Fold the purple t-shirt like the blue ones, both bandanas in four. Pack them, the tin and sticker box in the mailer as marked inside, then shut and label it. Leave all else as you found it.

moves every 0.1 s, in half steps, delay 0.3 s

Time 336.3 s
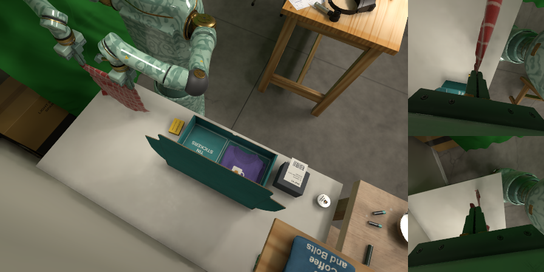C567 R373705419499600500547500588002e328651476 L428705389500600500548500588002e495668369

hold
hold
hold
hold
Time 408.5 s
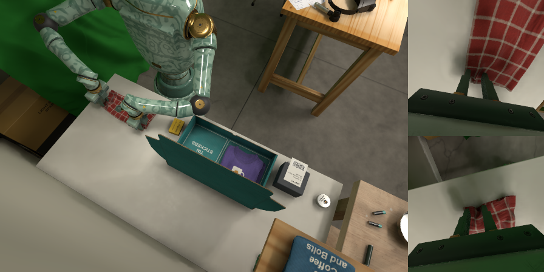C567 R374772409500600499547501588026e329693461 L426772376500600500547500588026e499718376

hold
R500504503
R500504500503500500500
R500504500503500500496 L500506500500500500496
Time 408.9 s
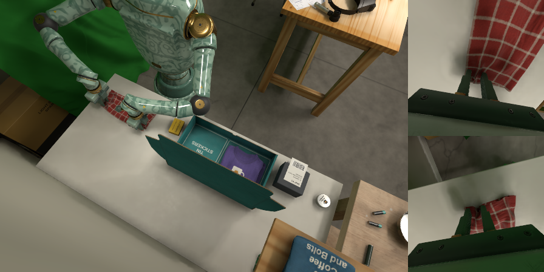C567 R374772409500600499547501588023e329693461 L426772376500600500547500588022e499718376

hold
R500506503 L500504500
hold
R500504503500500500496 L500504500500500500496
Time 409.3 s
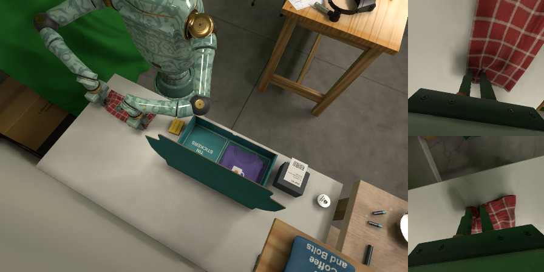C567 R374772409500600500547500588019e329693461 L426772376500600500547500588019e499718376

hold
hold
hold
R500506503501500499496 L501504501500500500496
hold
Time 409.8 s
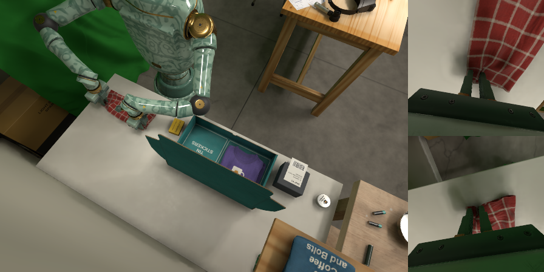C567 R374772409500600499547501588015e329693461 L426772376500600500547500588015e499718376

R500504503 L501506501
hold
R501504501501500501497 L501504501500500500497
L501504501500500500497
R499506501 L501504501500500500497
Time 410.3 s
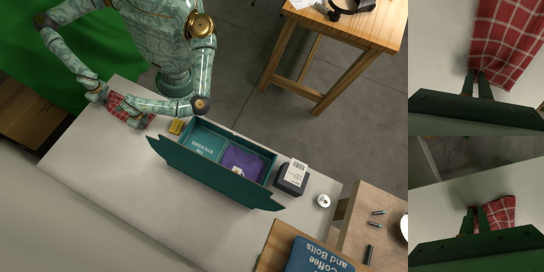C567 R374772409500600499547500588011e329693462 L426772376500600500547500588012e499718376

R499504501
R499504501500500500495 L500506500
hold
hold
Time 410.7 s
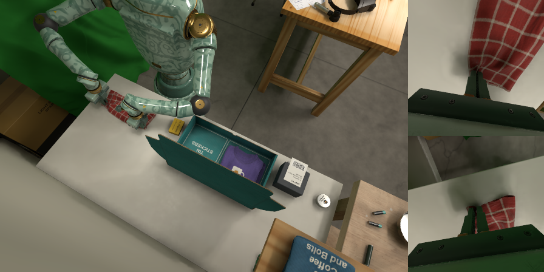C567 R374772409499600500547500588007e329693461 L426772376500600500547500588003e499718376

R500506500 L501504501
hold
R499504501
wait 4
L500506500
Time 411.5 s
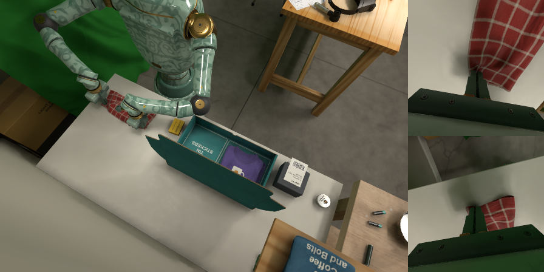C567 R374772409500600499547501588002e329693461 L426772376500600500547500588003e499718376

hold
hold
R500506500 L500504500
hold
hold
R499504501
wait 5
R500506500
hold
R499504501
L500506500
hold
L501504501
hold
R500506500
hold
R499504501
hold
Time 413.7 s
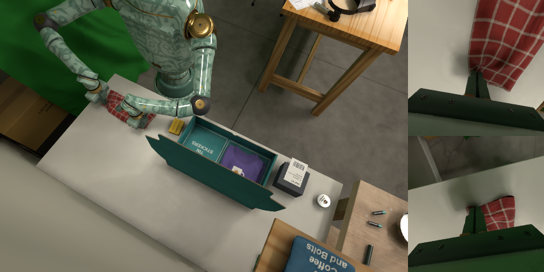C567 R374772409500600500547501588002e329693461 L426772376500600500547500588003e499718376

L500506500
hold
L500504500
hold
hold
hold
hold
hold
R499506501
hold
hold
R500504500
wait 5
R499506501
hold
R499504501
hold
hold
R500498500 L501498501
R500488500501500499500 L501488501
R500474500 L500474500
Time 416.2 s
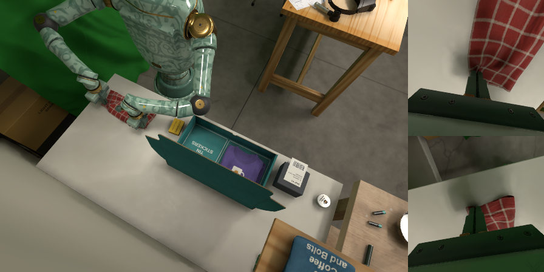C567 R374772409500600499547501588002e329693461 L426772376500600500547500588003e499718376

R500464500 L501464501
R501460501 L501458501
R501458501 L501456501
R500456500 L501456501
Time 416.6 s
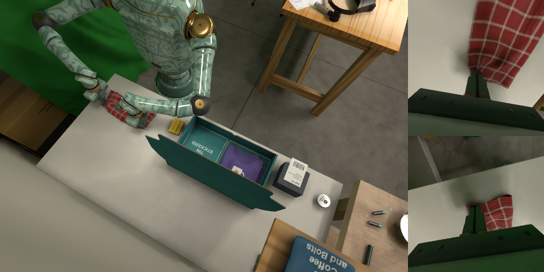C567 R374768409500600500547500588002e329691462 L426768376500600500547500588003e499716375

R500456500 L502456504
R500456500 L502456504
R500456500 L501456501
R499456499 L503456503
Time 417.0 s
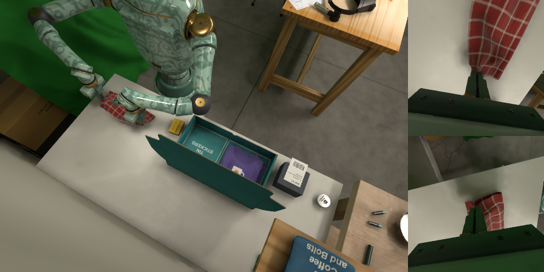C567 R374758409500600500547500588002e328685462 L427759377500600500547500588003e499710372

R500458500 L502456504
R500458500 L502456504503500500500
R499456499 L502456504
R499456499 L503456506
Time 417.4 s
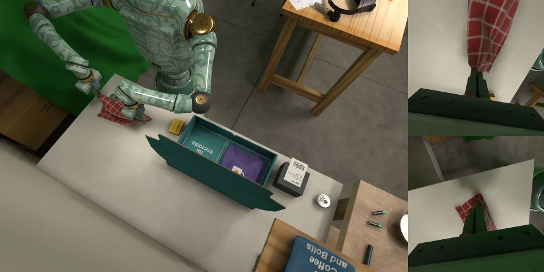C567 R374749409500600500547500588002e327680463 L427749377500600499547501588003e499703370

R500456500 L503458506
R500458500 L503458506e497476497
R499462499 L502462504
R499470499 L502470504
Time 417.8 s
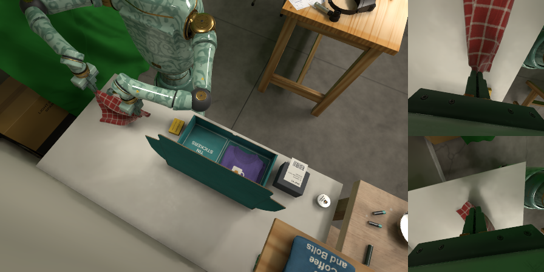C567 R373738409500600500547500588002e327672464 L428738378500600501547499588003e499693368

R500480500 L503480503
R501490501 L501490501
hold
hold
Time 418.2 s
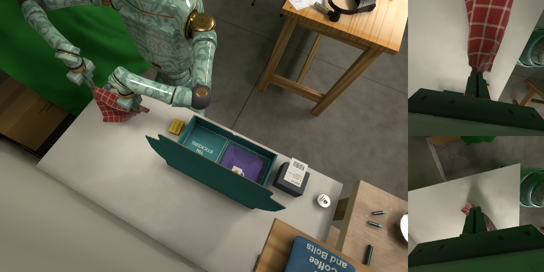C567 R373732408500600500547500588002e328669465 L428732379500600501547499588003e499690368

hold
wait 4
R501490501 L500498503500500503500
R501480501497502500500 L500498503503500506500
R504468501494502503500 L499498507504500510500
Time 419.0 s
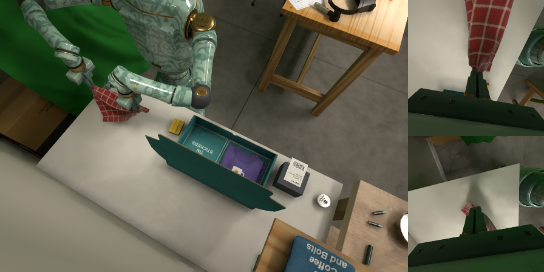C567 R373731408500600500547500588002e328668465 L428731379500600501547499588003e499689368

R506458503493500504500 L497498509506500514500
R506452503493500504500 L496500510507502515500
R507448501493500504500 L493498510507500515500
R507448501493500504500 L490498510507500515500
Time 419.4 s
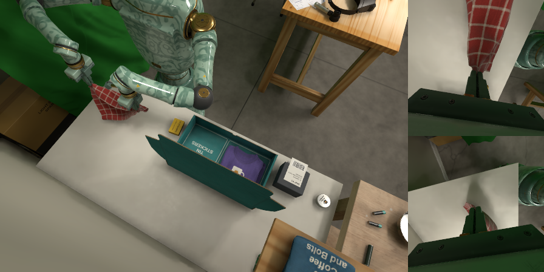C567 R374725409498600497547504588002e328664466 L428731380493600504547500588003e502692368

R509448503493500504500 L489498512507500515500
R510450501493500504500 L489498514507500515500
R510450501492500503500 L488498513509500517500
R510450501492500503500 L488498513509500517500
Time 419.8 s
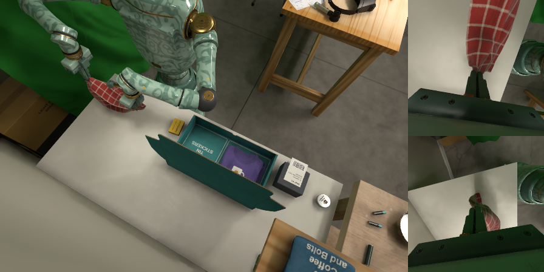C567 R375713409495599491547510587002e329657468 L425731382481598510548500588003e505697369

R510450501493500504500 L486498514509500517500
R508450500492500506500 L483498517509500520500
R511450500490500504500 L481498517510500521500
R511448500490500504500 L476500519512500522500e505546515
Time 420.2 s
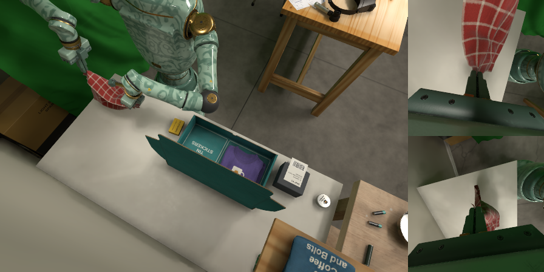C567 R377704409493599486547516587002e331652469 L423730385471594516548500588003e508701370

R511448500492500506500 L472502520512500522500
R513450498492500506500 L469504523512500522500
R516450498490500504500 L468502525512500522500
R516452498490500504500 L465502525512500522500
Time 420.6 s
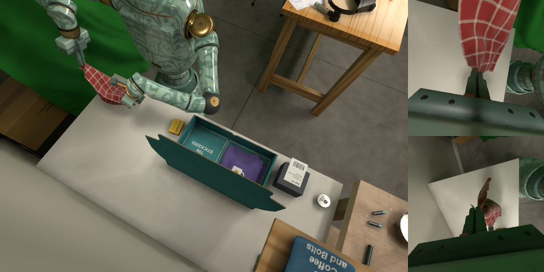C567 R379693409489597479546524585002e333645471 L418731389456587523548500588003e510709372

R513456498493500504500 L467504523510500521500
R510466498494500503500 L475504518507500515500
R507476498496500502500 L485502513504500510511
R503488500 L493500507503500506500
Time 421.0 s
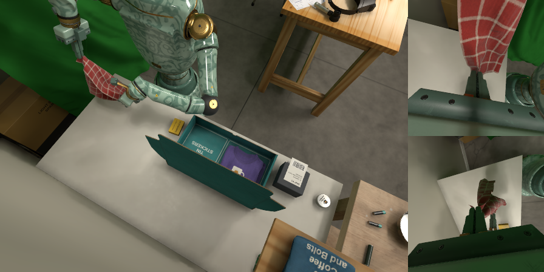C567 R383682409485595473545531584002e337638473 L411731394443576531548500588003e509718376

R501496501 L500498503503500503522
L503498500
L504498498500500503514
L504498498
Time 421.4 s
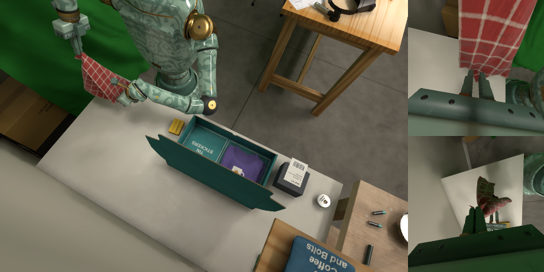C567 R384678408484594471545533583002e339635473 L408732396438571534548500588027e508723379

L504498498
L507498498501500501500
R500498500 L508496497503500503507
L514494494503500506500
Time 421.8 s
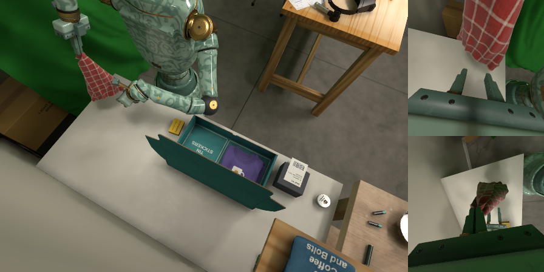C567 R384678408484594471545533583002e339635473 L408731396437570534548501588041e509723380

R501496501 L518492490503500508505
R501494501 L521490490504500510500
L522490491504500510505
R500496500 L522492491504500510500
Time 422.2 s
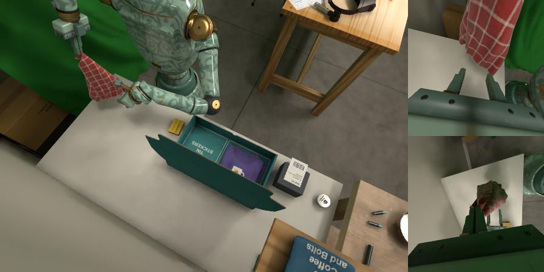C567 R384678408484594471545533583002e339635473 L411731394435567535548500588053e512724380

L520492491506500508500
R501498501 L515494493504500507500
L510496496503500506500
R500498503 L504498498
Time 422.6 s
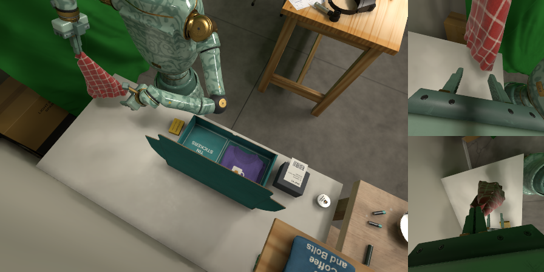C567 R384677408484594471545533583002e339635473 L416728392429560538548500588058e520725383

L500498500500500500503
hold
hold
hold
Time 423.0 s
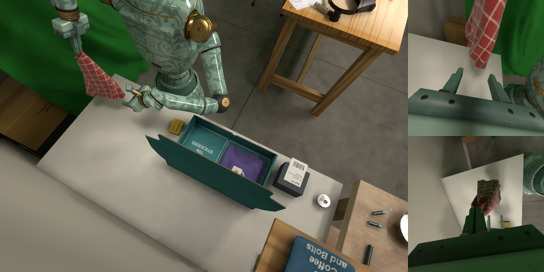C567 R384677408484594471545533583002e339635473 L417728391428558539548500588058e522726384

hold
hold
hold
hold
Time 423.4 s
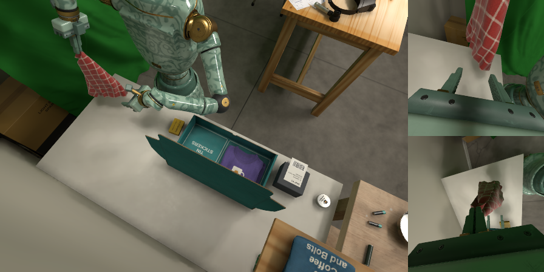C567 R384677408484594471545533583002e339635473 L417728391428558539548500588061e522726384

hold
hold
hold
hold
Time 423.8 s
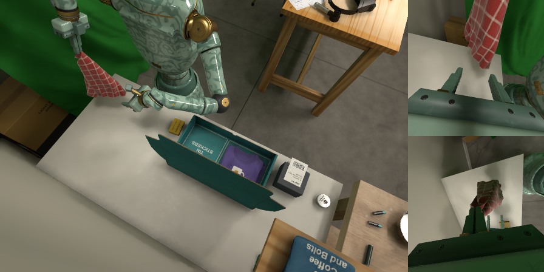C567 R384677408484594471545533583002e339635473 L417728391428558539548500588061e522726384

hold
hold
hold
hold
